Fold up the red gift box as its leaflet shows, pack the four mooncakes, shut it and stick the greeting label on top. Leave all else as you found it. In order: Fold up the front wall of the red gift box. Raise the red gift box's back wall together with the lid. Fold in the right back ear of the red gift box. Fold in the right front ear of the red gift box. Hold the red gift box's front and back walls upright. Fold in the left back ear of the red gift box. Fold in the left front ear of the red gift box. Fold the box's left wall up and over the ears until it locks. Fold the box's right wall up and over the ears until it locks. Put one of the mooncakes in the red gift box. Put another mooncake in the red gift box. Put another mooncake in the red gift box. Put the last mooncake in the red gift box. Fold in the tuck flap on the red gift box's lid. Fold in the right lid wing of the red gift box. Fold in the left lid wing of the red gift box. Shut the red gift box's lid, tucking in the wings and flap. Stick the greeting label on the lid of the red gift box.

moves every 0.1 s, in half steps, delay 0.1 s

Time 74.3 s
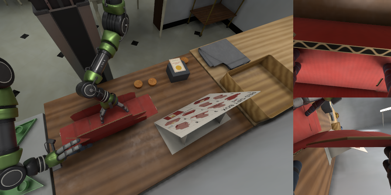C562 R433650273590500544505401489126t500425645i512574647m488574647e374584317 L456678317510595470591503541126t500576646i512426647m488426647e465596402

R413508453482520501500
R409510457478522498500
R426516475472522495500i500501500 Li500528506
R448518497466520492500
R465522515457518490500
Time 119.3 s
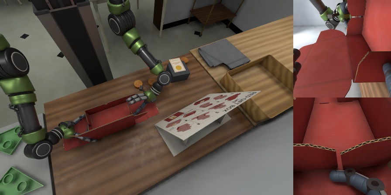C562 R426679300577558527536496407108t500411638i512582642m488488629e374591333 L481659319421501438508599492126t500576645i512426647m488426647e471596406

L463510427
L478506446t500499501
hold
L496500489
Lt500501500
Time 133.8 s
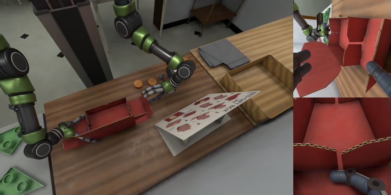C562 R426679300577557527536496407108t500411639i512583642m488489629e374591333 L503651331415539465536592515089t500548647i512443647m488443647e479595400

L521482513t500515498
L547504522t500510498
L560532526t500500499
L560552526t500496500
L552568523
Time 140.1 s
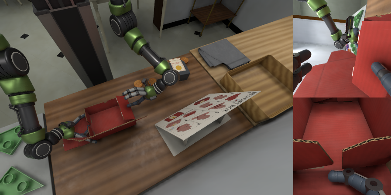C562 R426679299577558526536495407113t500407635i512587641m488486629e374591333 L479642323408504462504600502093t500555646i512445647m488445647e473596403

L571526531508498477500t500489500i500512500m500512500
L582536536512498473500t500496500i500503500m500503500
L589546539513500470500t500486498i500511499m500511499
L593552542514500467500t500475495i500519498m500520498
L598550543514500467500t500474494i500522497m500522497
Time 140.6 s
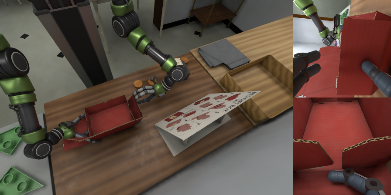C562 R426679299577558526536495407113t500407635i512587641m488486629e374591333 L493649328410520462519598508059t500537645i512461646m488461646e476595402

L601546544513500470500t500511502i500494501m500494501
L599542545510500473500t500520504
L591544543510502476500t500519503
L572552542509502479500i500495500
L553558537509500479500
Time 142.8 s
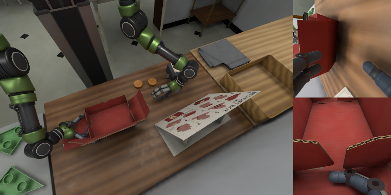C562 R427679300578557526535495407115t500405634i512586640m488487627e374591333 L517666341418547466543588518065t500542646i512459647m488459647e486593398

hold
Lt500490500m500510500
Lt500480501m500513502
Lt500481500m500520497
Lt500486500m500520496
Lm500520494
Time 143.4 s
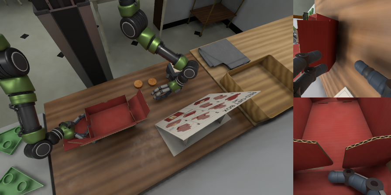C562 R427679300578557526535495407114t500405634i512585640m488487627e374591333 L517666341418547466543588518043t500526646i512459647m488472647e486593398

Lm500519493
Lm500518492
Lm500517490
Lm500516489
Lm500515488
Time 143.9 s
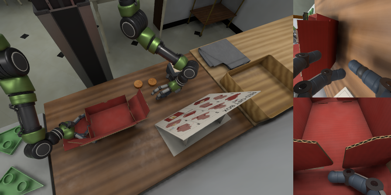C562 R427679300578557526535495407114t500405634i512585640m488487627e374591333 L517666341418547466543588518021t500519646i512459647m488502636e486593398

Lm500514487
Lm500511488
Lm500507490
Lt500500499m500505491
Rt500517511i500497502m500504503 Lm500504491
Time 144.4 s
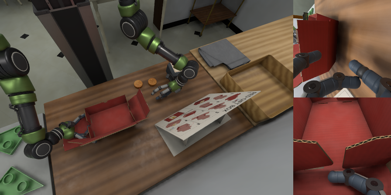C562 R427679300578557526535495407114t500405634i512585640m488487627e374591333 L517666341418547466543588518014t500520646i512459647m488518621e486593398

Rt500521513i500495504m500506505 Lm500503492
Rt500524513i500493506m500508507 Lt500499500m500502492
Rt500529513i500492506m500508507 Lm500502492
Rt500531512i500486508m500507507 Lm500501493
Rt500530510m500504505 Lm500500493
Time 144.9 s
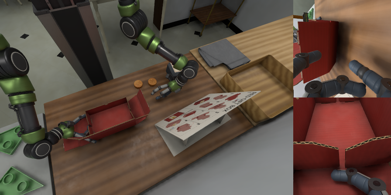C562 R426678300577557527536496407107t500416642i512589640m488492631e374591333 L517665341418547466543588518012t500519646i512459647m488522609e486593398

Lm500500494
L500500500m500499494
Lm500499495
hold
hold
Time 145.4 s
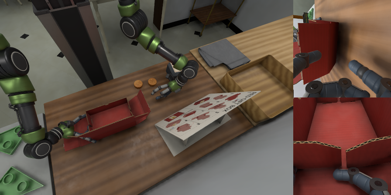C562 R426678301577557528536496407106t500419643i512590640m488493631e374591333 L517665341418547466543588518012t500519646i512459647m488522598e486593398

Rt500489493i500506495m500492496
Rt500482489m500489495 L500500500
Rt500480485m500489495
Rt500487490m500491496
Rt500503502m500495499
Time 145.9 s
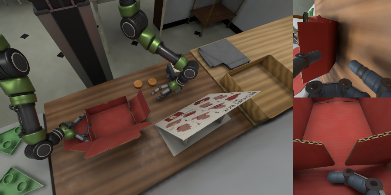C562 R427679299577558527536495407123t500400630i512595635m488485627e374591332 L518666341418547466543588518012t500519646i512459647m488522597e486593398

Rt500510508i500501499m500502504
Rt500511508i500502498m500510508
Rt500507505i500503497m500514510
Ri500503497m500514510
Rm500515511
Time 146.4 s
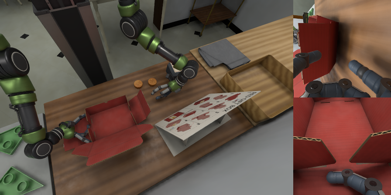C562 R426679300577558527536495407115t500410637i512598632m488485627e374591333 L517665341418547466543588518012t500519646i512459647m488522597e486593398

Rm500516512
Rm500516511
hold
Rm500516511
Rt500504502i500494505
Ri500484511m500516511
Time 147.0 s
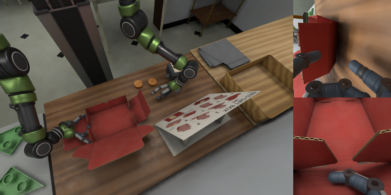C562 R426679300577558527536496407116t500411638i512600630m488487627e374591334 L517665341418547466543588518012t500519646i512459647m488522597e486593398

Rt500504503i500482512
Rt500505504i500480512
Rt500506504i500480511
Rt500508504i500480510m500512509
Rt500508504i500480509m500510508
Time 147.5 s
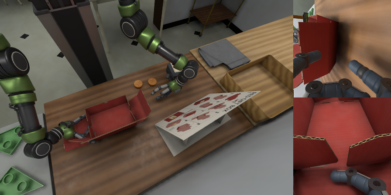C562 R426679300578557526535495407108t500414640i512587640m488490629e374591334 L517665341418547466543588518012t500519646i512459647m488522597e486593398

Ri500480509m500507508
hold
hold
hold
hold
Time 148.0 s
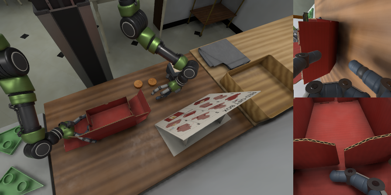C562 R426679300578557526535495406105t500414640i512584641m488489629e374591333 L517666341418547466543588518012t500519646i512459647m488522597e486593398

hold
L478512485
L453520469500498500500
L428514463500494500500
L417500462500486500500
L411482468500480500500
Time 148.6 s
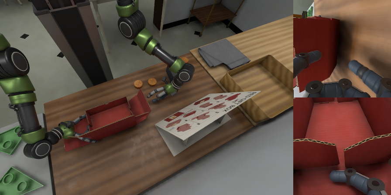C562 R426679300578557526535495406105t500414640i512584641m488489629e374591334 L510668337419547465543588519012t500519646i512459647m488522597e483594398

L408474472500474500500
L409472473501470497500
L410472475502468492500i500499500
L415478477508470486500
L422482480513474479500i500498500
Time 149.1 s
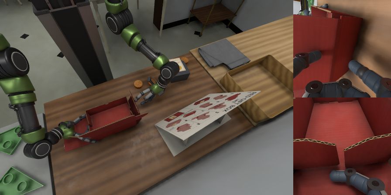C562 R426679300578557526535495406105t500414640i512584641m488489629e374591333 L493663331428550452542587527012t500519646i512459647m488522597e468596408

L432490481519478473500
L444494481523482468500i500498499
L458498478526486465500
L468500477527488462500i500499500
L478504478527488462500i500500501
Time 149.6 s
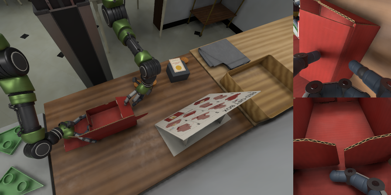C562 R426679300578557526535495406105t500414640i512584641m488489629e374591333 L482662327446569452553572545012t500519646i512458646m488522597e461595419

L485508481526486460500i500501502
L489512485525486458500i500503502
L490514490522488458500i500505502
L492514493521492456500i500506501
L490512494519496457500i500506499
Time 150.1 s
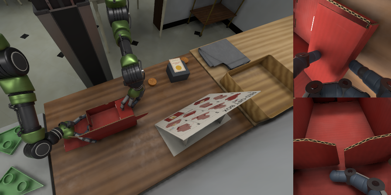C562 R426679300578557526535495406105t500414640i512584641m488489629e374591333 L479664324472588462564547560012t500519646i512459648m488522597e465595418

L494508497515498469500t500499500i500503498
L496506498508500482500i500500497
Lt500498499i500496497
Lt500497499i500492498
hold
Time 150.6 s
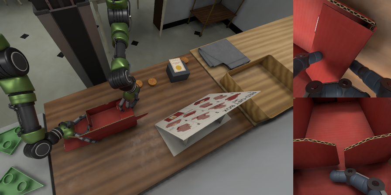C562 R426679300578557526535495406105t500414640i512584641m488489629e374591333 L479665323488594468570531564011t500519645i512461644m488522597e467596415

hold
Lt500500501i500506504
Li500508504
Li500508504
Li500510502
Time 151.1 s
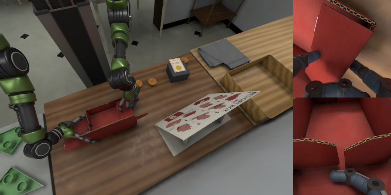C562 R426679300578557526535495406105t500414640i512584641m488489629e374591333 L479665323488594468570531564013t500520646i512458647m488522597e467596415

Lt500498499i500515500
Lt500497498
Lt500496497
hold
Lt500495498
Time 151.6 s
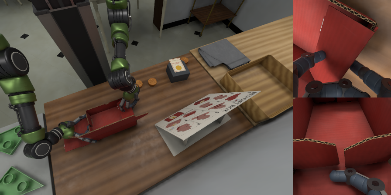C562 R426679300578557526535495406105t500414640i512584641m488489629e374591333 L479665323488594468570531564009t500520645i512466649m488522597e467596415

Lt500495499
hold
hold
hold
Lt500500501i500514498
Lt500500502i500516499
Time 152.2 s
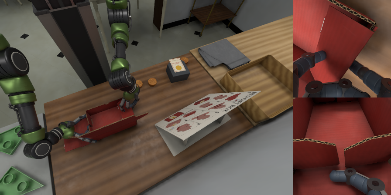C562 R426679300578557526535495406105t500414640i512584641m488489629e374591333 L479665323487594468570531564008t500519645i512467649m488522597e467596415

Lt500500502
Lt500499501
Lt500497500
Lt500495498
Lt500494497
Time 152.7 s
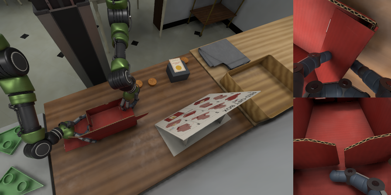C562 R426679300578557526535495406105t500414640i512584641m488489629e374591333 L479665323487594468570531564005t500520647i512475649m488522597e467596415

hold
hold
hold
hold
Lt500501500i500508498
Lt500500499i500518496
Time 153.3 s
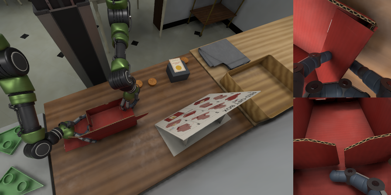C562 R426679300578557526535495406105t500414640i512584641m488489629e374591333 L479666323487594468570531564003t500519646i512476649m488522597e467596415

Lt500499500
Lt500497500i500515496
Lt500495500
Lt500493499
Lt500491498
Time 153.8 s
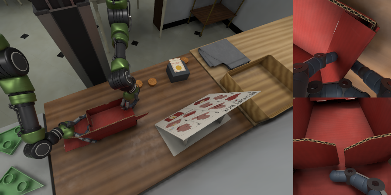C562 R426679300578557526535495406105t500414640i512584641m488489629e374591333 L479665323488594468570531564000t500521646i512485648m488522597e467596415

hold
hold
hold
hold
hold
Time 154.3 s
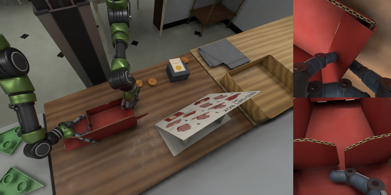C562 R426679300578557526535495406105t500414640i512584641m488489629e374591333 L479666323488594469570531564000t500518646i512485648m488522597e467596415

Rt500488491i500512492m500501501
Rt500478483i500519487
Rt500477480i500519486m500502502
Rt500489490i500514488m500503505
Rt500500501i500505495m500504506
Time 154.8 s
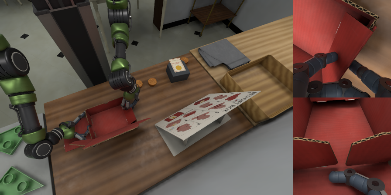C562 R427679300577557526535495407126t500393623i512602629m488488627e374591333 L479666323487594469570531564000t500518646i512485648m488522597e467596415

Rt500504505i500501500m500505507
Rt500504504i500498502
Rm500506508
Rm500507507
Rt500501501m500508508
Rm500509508
hold
Rm500510509
hold
Rm500510509 Lt500490499i500509498
Rm500511509 Lt500482497i500519492
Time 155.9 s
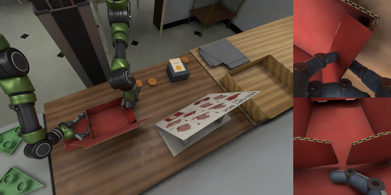C562 R426679300577558527536495407126t500398628i512604628m488489629e374591333 L479666323488594468570531564000t500518646i512485648m488522597e467596415

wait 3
Rm500510509
Rm500509508
hold
Rm500508508
hold
Rm500507508
hold
Rm500507507
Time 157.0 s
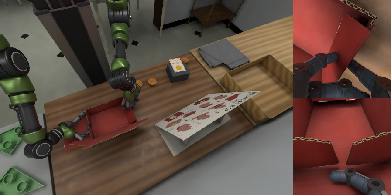C562 R426679300577558527536495407126t500398628i512604628m488489628e374591333 L479665324488594469570530564000t500516648i512486648m488522597e467596415

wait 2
Lt500484492i500516493
Rm500507507 Lt500478489i500517492
Lt500473486
Lt500473486
Rm500507507 Lt500474486
Lt500474485
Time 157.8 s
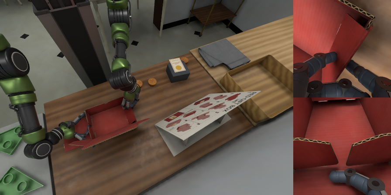C562 R426679300577558527536495407126t500398628i512604628m488488628e374591333 L480665324488594469570530564000t500512646i512484648m488522597e467596415

hold
Rm500506507
hold
hold
R493498504 L494510501
R484490500m500507508 L494518506
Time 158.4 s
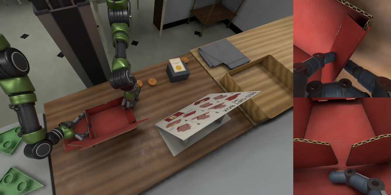C562 R426679300577558526536495407126t500398628i512604628m488488628e374591333 L480665324488594468570531564000t500510644i512483648m488522597e467596415

R467486491496502498500m500507508 L494524506501500497500
R452482481490504494500m500507507 L496524505503500494500
R441476473480508489500m500502501 L498520504506500485500
R436470472470514487500t500499499m500497496 L498518504508500482500
R433462471463518487500m500495494 L497516502510500476500
